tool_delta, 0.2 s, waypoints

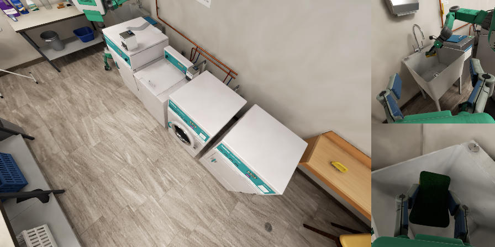R -1157 1292 3169, -7 67 74, 100 0 9, 53. L -1634 1096 3077, 99 15 8, 9 -2 -100, 116. Base. Camera 2276, 10 90 43, 99 -11 0

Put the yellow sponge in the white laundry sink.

R518532524496499504499 L500500500 B500500500
